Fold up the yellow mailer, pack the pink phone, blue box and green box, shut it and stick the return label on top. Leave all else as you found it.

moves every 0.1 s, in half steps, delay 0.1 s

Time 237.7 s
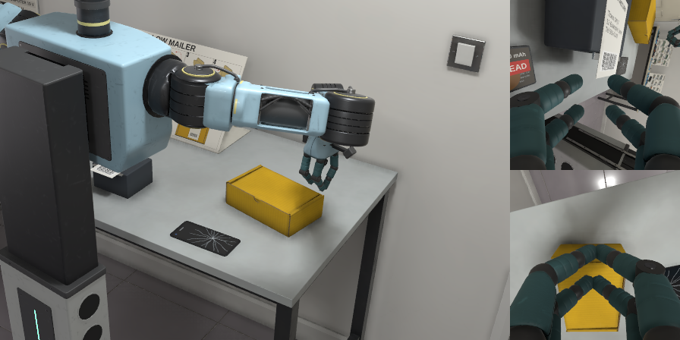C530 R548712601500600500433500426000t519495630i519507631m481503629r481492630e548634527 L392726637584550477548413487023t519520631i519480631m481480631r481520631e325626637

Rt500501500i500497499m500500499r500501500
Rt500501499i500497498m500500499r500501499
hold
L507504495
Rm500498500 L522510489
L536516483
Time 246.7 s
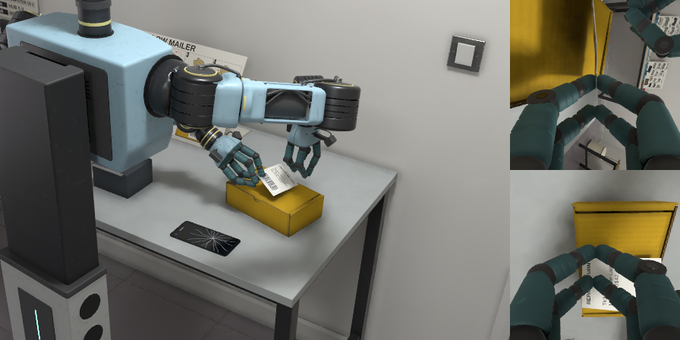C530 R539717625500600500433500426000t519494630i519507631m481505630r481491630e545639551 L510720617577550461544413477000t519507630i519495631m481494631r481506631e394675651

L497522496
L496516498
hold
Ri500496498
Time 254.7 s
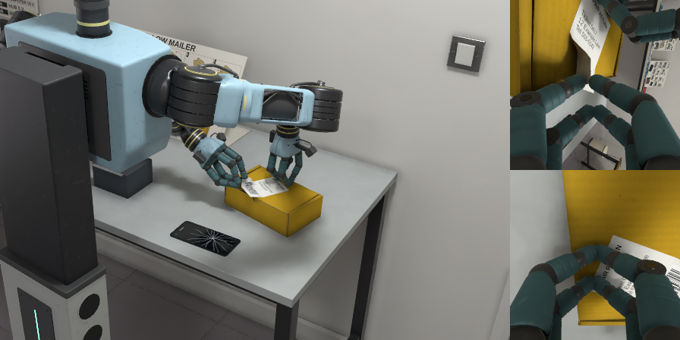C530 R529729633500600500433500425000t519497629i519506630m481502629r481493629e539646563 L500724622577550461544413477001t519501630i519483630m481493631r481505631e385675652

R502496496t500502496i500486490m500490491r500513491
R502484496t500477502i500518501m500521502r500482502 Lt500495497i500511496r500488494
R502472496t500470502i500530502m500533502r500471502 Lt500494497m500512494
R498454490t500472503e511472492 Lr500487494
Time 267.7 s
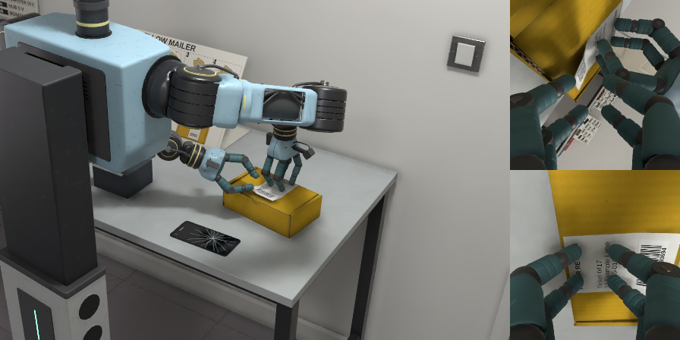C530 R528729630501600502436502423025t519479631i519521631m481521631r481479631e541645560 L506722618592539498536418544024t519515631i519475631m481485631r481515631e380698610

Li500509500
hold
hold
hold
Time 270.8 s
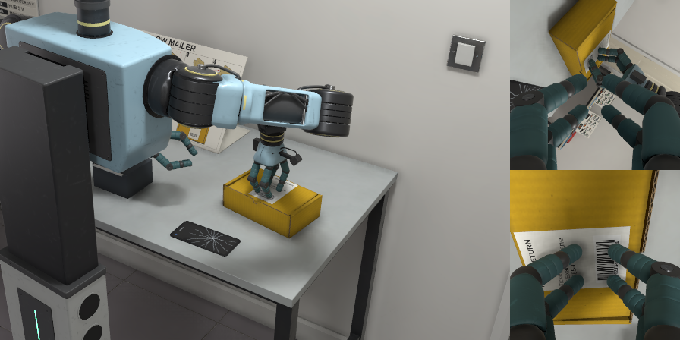C530 R519729621501600501436501423025t519480631i519521631m481521631r481480631e543645554 L468712626592539498536418545014t519515631i519485631m481485631r481515631e342683616

R499478497
R499474497
hold
hold
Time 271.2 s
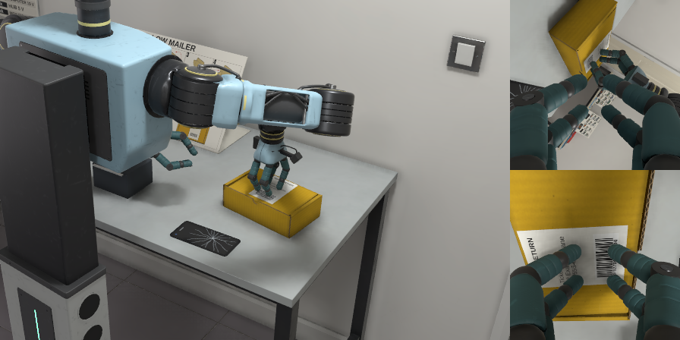C530 R519727621500600501436501423025t519479631i519521631m481521631r481479631e543643554 L468712626592539498536418545014t519515631i519485631m481485631r481515631e342683616

R498496499
hold
hold
hold
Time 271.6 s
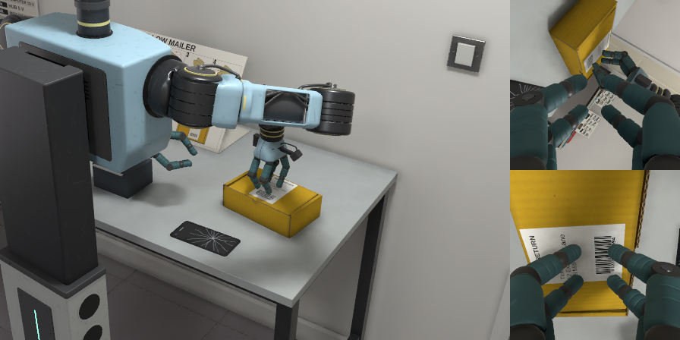C530 R519726621500600500436500423025t519479631i519521631m481521631r481479631e543643554 L468712626592539498536418545014t519515631i519485631m481485631r481515631e342683616

hold
L496498495
hold
hold
L499500497
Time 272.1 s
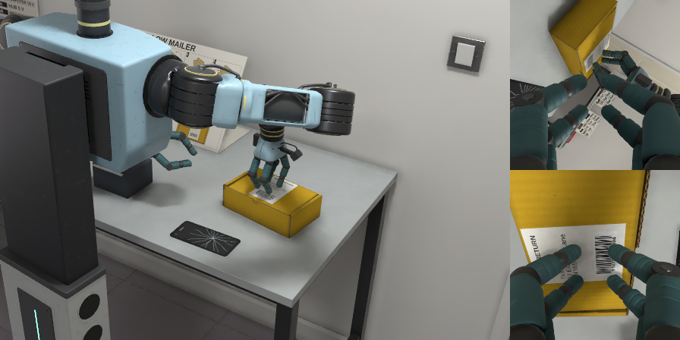C530 R519726621500600500436500423025t519479631i519521631m481521631r481479631e543643554 L467712625592539498536418545014t519515631i519485631m481485631r481515631e341682615

hold
hold
R512460490t500488500i500512500m500512500r500488500e509474487 Lt500513500i500488500m500487500r500513500
R529424479t500476500i500524500m500524500r500476500 Lt500525500i500476500m500476500r500525500
R561410462t500475500i500526500m500526500r500474500 Lt500526500i500474500m500474500r500527500
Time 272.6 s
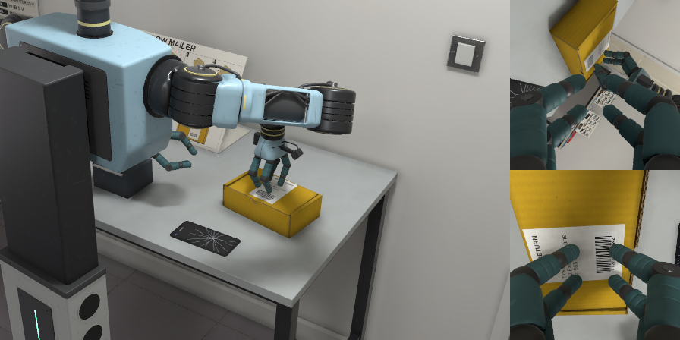C530 R521721620500600501436501423044t519469631i519529632m481529631r481471632e545640552 L468712625592539498536418545033t519526631i519476631m481476631r481524632e341683615

R585426445 Lm500481500
R605442433
R610450432
R601458438
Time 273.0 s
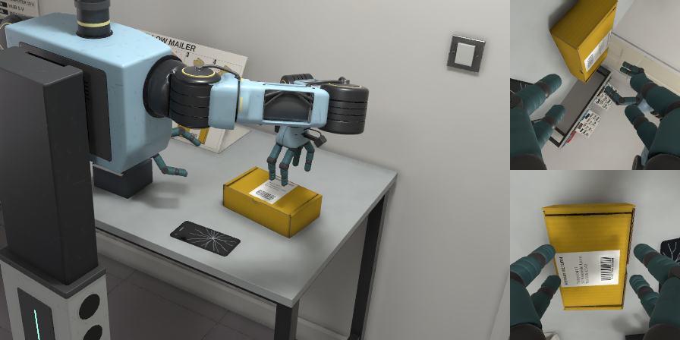C530 R536710611500600501436501423078t519453631i519547631m481548631r481452631e548635537 L468712625592539498536418545068t519543631i519458631m481458631r481543631e341683615

R581464450
R549478467
R523488483
hold
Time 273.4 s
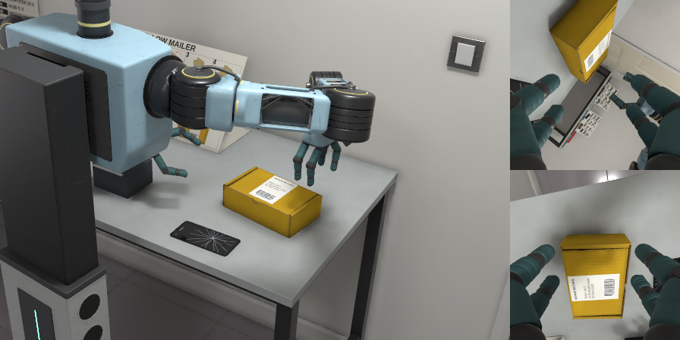C530 R547705604500600501436500423079t519452631i519548631m481548631r481452631e548633529 L468712625592539498536418545069t519543631i519458631m481457631r481543631e341683615

hold
hold
hold
hold
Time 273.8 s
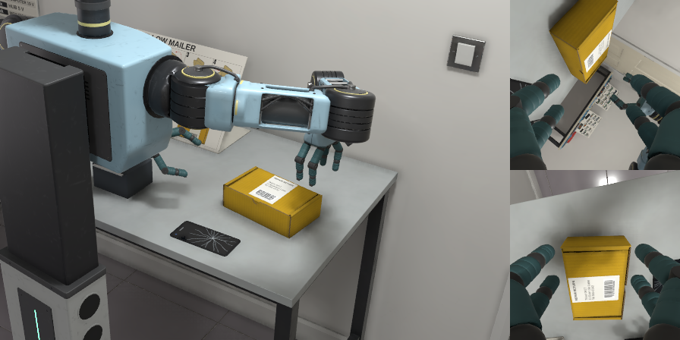C530 R547705604500600500436500423079t519452631i519548631m481548631r481452631e548633529 L468712625592539498536418545069t519543631i519458631m481457631r481543631e341683615

hold
hold
hold
hold
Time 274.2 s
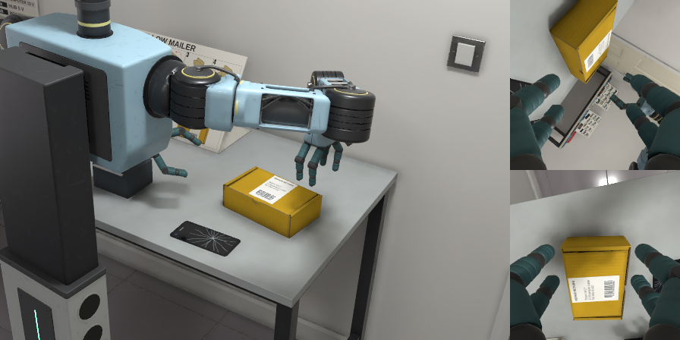C530 R547705604500600500436500423079t519452631i519548631m481548631r481452631e548633529 L468712625592539498536418545069t519543631i519458631m481457631r481543631e341683615

done
